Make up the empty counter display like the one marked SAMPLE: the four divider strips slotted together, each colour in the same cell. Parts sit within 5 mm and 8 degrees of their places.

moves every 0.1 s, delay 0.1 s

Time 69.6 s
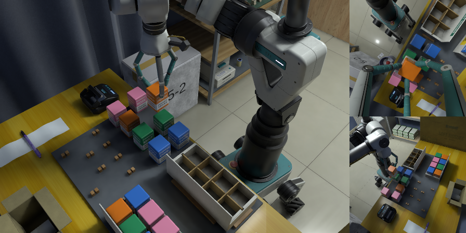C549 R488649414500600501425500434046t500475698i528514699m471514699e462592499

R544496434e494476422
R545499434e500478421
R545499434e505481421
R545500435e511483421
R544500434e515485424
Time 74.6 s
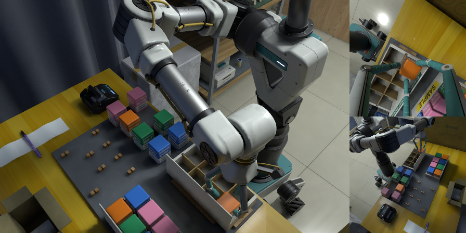C549 R535676338501600499425500434054t500471698i532515699m468514699e479588406

R475483544i500503500m500503500e474488543
R470488555e469491553
R467493560501500500500m501501500e467496559
R466497563e468498564
R466499564
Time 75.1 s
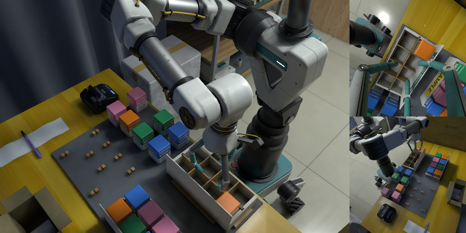C549 R524671355501600498425499434062t500463699i533518699m467518699e470583422

R465500564
R465499563
R466499563501499501500e481507574
R466499563e485509578
R466500564e490510581
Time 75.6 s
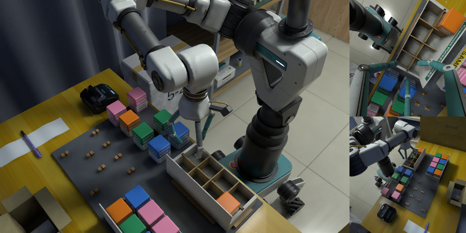C549 R511671380501600498425499434062t500463699i532518699m468519699e460585449

R466500564e493514583
R466499563502500500500e499518584
R469499559e504520579
R472499553e507519573
R477499543
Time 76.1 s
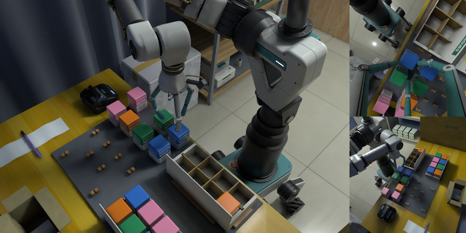C549 R497671404500600499425500434062t500463699i532518699m468519699e458590481

R483499533
R490500520
R495500510
hold
hold
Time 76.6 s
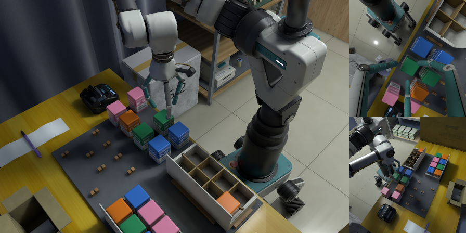C549 R491671415500600500425500434062t500463699i532518699m468519699e461594497

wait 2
R502504499t500497500i502502500m498501500
R502510499t500496500i503502500m497502500
R502517499
R501520499
R501519499
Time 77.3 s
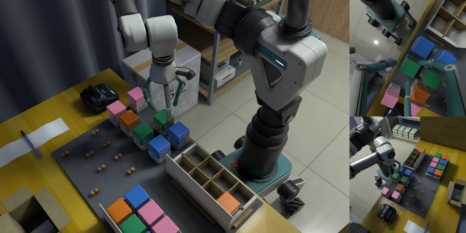C549 R491675415500600500425500434068t500460699i535520699m465520699e460596497

R501516500
R501510500
hold
hold
hold
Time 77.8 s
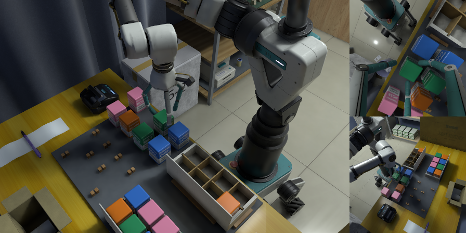C549 R491680415500600500425500434068t500459699i535520699m465520699e459599496

hold
Rt500505500i495497500m505497500
Rt500511500i491495500m510494500
Rt500512500i490494500m510494500
Rt500512500i500501500m500501500
Rt500512500i501502500m499502500
Rt500501500i494498499m507498499
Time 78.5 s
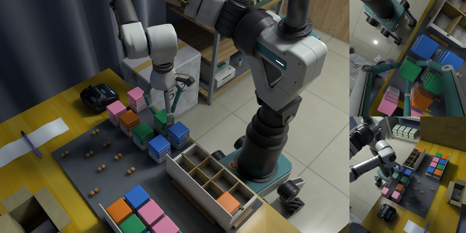C549 R491680415500600500425500434052t500473699i531516700m470516700e459599496

Rt500500499i489494498m512493498
Ri489494498
Rt500502499
Rt500502499m510497498
R502494499
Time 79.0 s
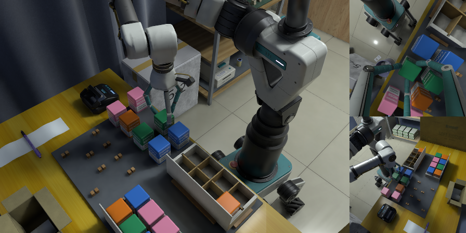C549 R491680415500600500425500434047t500475699i530515699m471514700e459599496

R502486499
R502473499e505488506
R502459499
R503447495
R507439488i492497498
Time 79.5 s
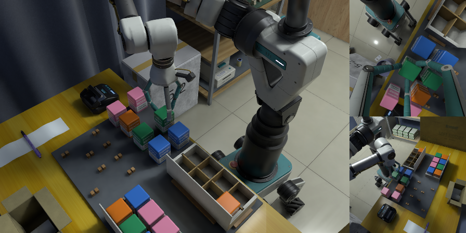C549 R491674415500600500425500434046t500476698i529515699m472514700e460596497

R513442475e503469476
R520453461m508497498e501466456
R526470449e499469440
R530488441e498475432
R532502437e499483426
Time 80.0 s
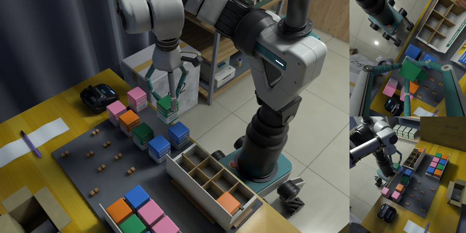C549 R496655405500600500425500433046t500475698i529514699m472514699e461583485

R532511435e501489425
R532515435e504494425
R533517436e507498427
R532517438e511500430
R529516443
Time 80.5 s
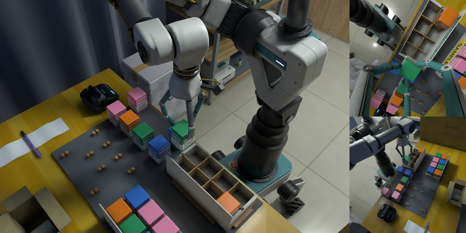C549 R507658380500600501425501434046t500475698i529514699m472514699e462578455

R525513451
R520510461i493496498
R514507473m507497498
R509503484
Ri493498499
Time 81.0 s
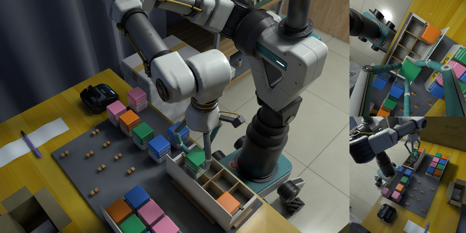C549 R516663362500600501425501434046t500475698i529513699m472514699e467578434

hold
Rm507497499
hold
Ri492497499
R500502499
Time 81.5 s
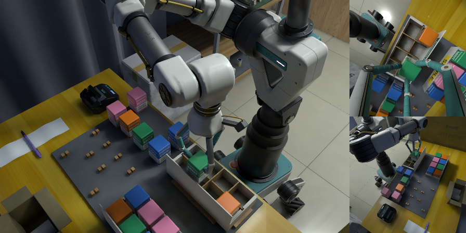C549 R517663360500600500425500434046t500475698i529514699m472514699e467579433

R498506498m507496498
R497513497500501500500i493497498
R497522497e496511496
R499529498e496512496
R500533499m507497499
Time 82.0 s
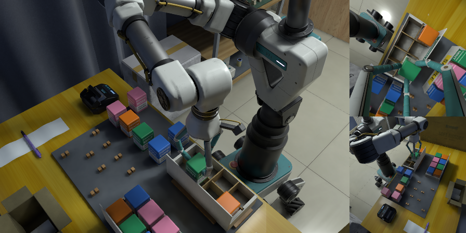C549 R516667359500600500425500434046t500475698i529514699m472513699e467581432

R501531500
R501527500
R501519500
hold
hold
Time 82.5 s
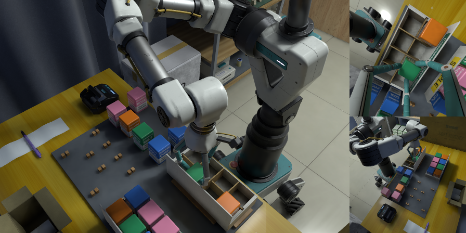C549 R515678359501600500425501434046t500475698i529514699m471513699e465585430

hold
Ri494496499
hold
hold
R502499500t500501499i496499499m503499499
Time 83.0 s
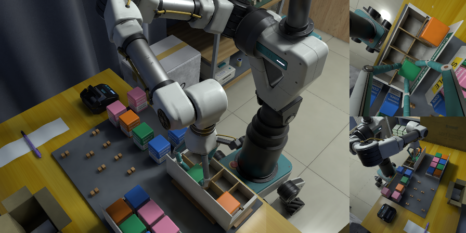C549 R515679359500600500425500434046t500475698i529513699m472513699e465586429

R502498500t500501500i499500500m499500500
R502497500t500499500i500501500
R502495501t500498500i501501500m499501500
R501489500t500497500i502501500m499501500
R500484503t500497500i502502500m498502500
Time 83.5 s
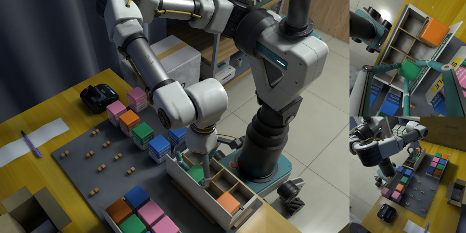C549 R516679359500600500425500434050t500473698i531514699m470514699e465586430

R496480515t500492501i504504500m496504500
R492479530t500492501i503504500m497504500
R487483547i501503500m499503500e486492551
R484488559t500497500i498501500m501501500e486494562
R482493566500499500500
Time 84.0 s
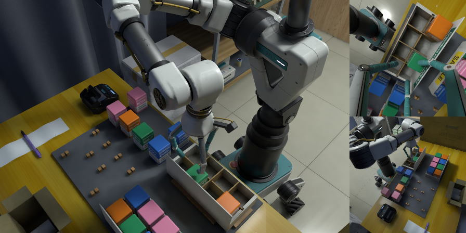C549 R513672369500600500425500434063t500464699i534519699m467518699e463583438

R482496567
R484498564
R486499558501499501500e494509564
R489499547e497509553
R492499536e499506543
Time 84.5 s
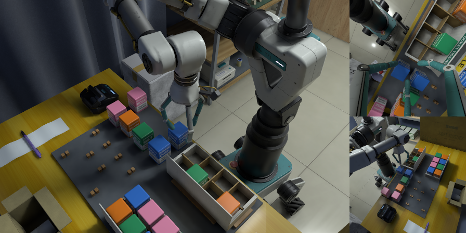C549 R506671393500600499425500433062t500463699i533519699m467518699e459584465

R495499522
hold
hold
hold
hold
R501505500t500497500i503502500m497502500
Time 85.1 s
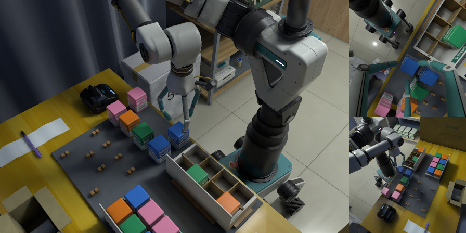C549 R504671401500600500426500433062t500463699i533519699m467518699e459585475

R501511500
R501518500t500497500
R502521500
R502520499
R502517500
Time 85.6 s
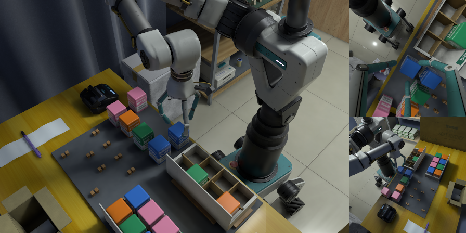C549 R504676401500600500426500433069t500459699i535520699m465520699e458587474

hold
hold
hold
R501500499
hold
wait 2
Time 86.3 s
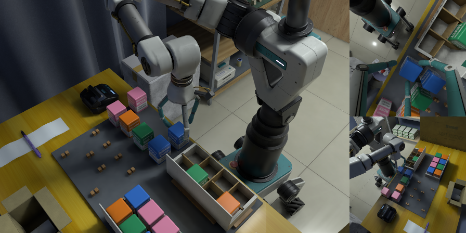C549 R504680401500600500426500433069t500459699i535520699m465520699e457590473

Rt500502500i498499500m502499500
Rt500508500i493496500m507496500
Rt500512500i490494500m510494500
Rt500512500i490494500m510494500
Rt500511500i501501500m500501500
Rt500502500i498500499m503500499
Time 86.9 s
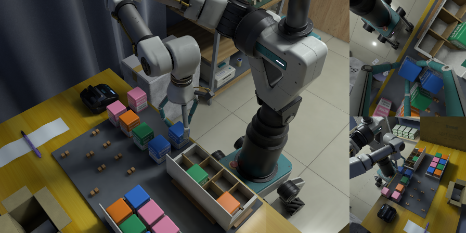C549 R504680401500600500426500433051t500473699i530516700m470515700e457590473

Rt500501499i492497498m508497498
Rt500502499i489494498m511494498
Rt500503499m511495498
hold
R502498500
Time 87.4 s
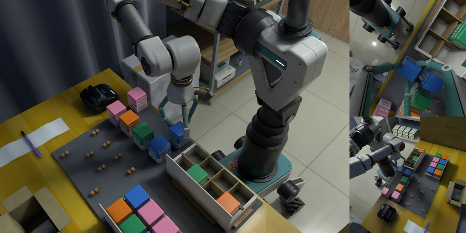C549 R504680401500600500426500433048t500475699i530515699m471515699e457590473

R502490500i491497498m509497498e502495505
R502480499e505489507
R504466494
R506455488
R512451475t500503499
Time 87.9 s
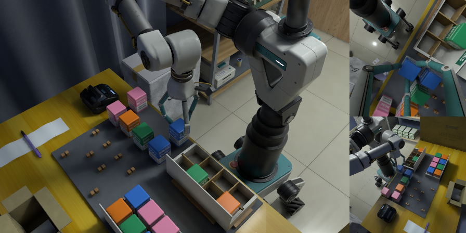C549 R504674400500600500426500433047t500475699i529515699m472514699e458587474

R518452462i492497499e511473465
R524461450e513474448
R528470441e515476439
R531479436500501500500m508496498e517482433
R532485434e520486432
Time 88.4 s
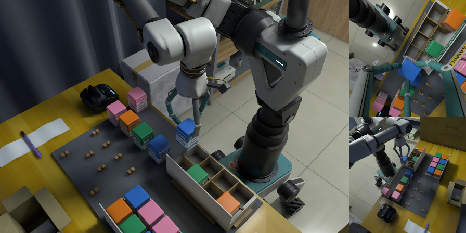C549 R511658384500600501426500433047t500475698i529515699m472515699e462577459

R532489434e523491432
R532492434e524495435
R530496438e525498440
R527501444
R521508457
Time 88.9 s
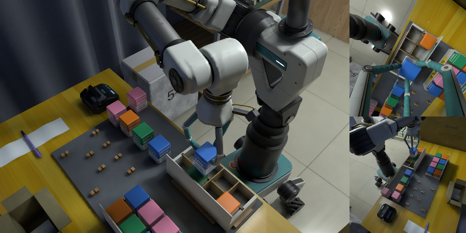C549 R522655359500600501425500434047t500475698i529515699m472514699e471572433

R515512470
R509511484
hold
hold
R502500499
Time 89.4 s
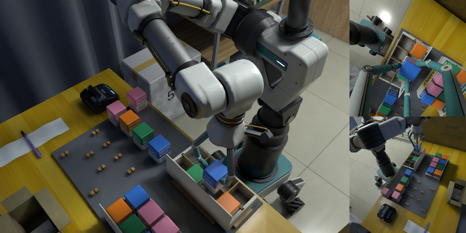C549 R527659349500600501425500434047t500475698i529515699m472514699e476574421

hold
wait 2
R499502498
R496506496500499499500
R496512496i492496498m507496498
R496519496
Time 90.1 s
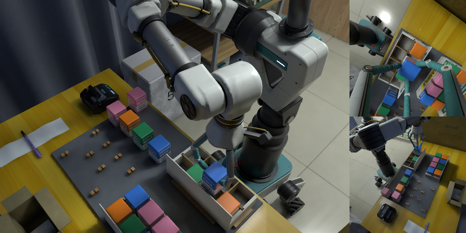C549 R526660349500600500425500433047t500475698i529515699m472514699e476574421

R499526498
R500531499
R501532500e496514494
R501530500
R501524500
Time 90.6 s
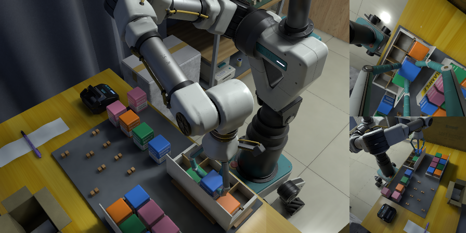C549 R525670348501600500426501433047t500475698i529514699m471513699e474580419

R501518500
R501511500
hold
Ri493495498m507497499
hold
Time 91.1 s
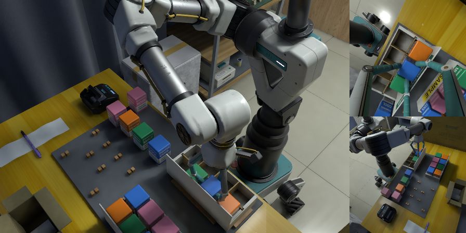C549 R525676348501600500426501433047t500474698i528514699m471513699e473583417

hold
hold
R502499500t500502500i497498500m504498500
R502498500t500501500i500501500m500500499
R502496501t500499500i501501500m499501500
R502494501t500498500i501501500m499501500
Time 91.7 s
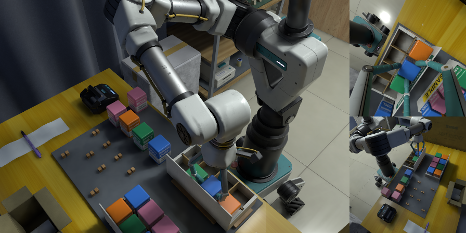C549 R525676348501600500426501433048t500474699i530514699m470514699e473583417

R501488500t500497500i501501500m498501500
R498481502t500497500i502501500m498501500
R488475512t500492500i504503500m496504500
R476472525i502503500m498503500e484489538
R462477539t500494500i500502500m500502500e476493554
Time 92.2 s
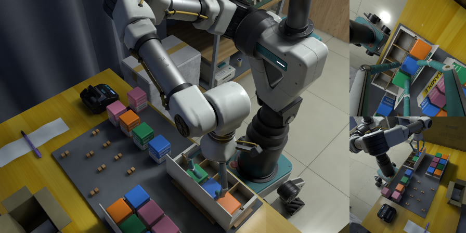C549 R523671350501600500426501433059t500467699i533517699m467517699e473581419

R453485548t500498500i499501500m501501500e473497564
R448493554t500499501e472504570
R447498556e474509573
R447501557501501501500e478512573
R446503557e482515574
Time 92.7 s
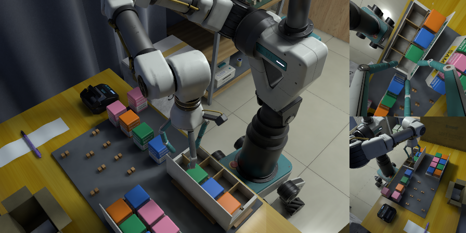C549 R505666369501600499426500433062t500463700i533518699m467519699e463579443

R446503557e486518575
R447503556e491518575
R450505554e495519572
R454506549e498519567
R463509540e501517551
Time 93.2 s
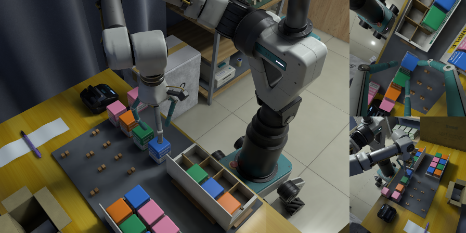C549 R484668390500600500425500434062t500463700i533518699m467519699e458585472

R473510530e501515538
R484508517e500510523
R493504508500500501500e500507513
hold
hold
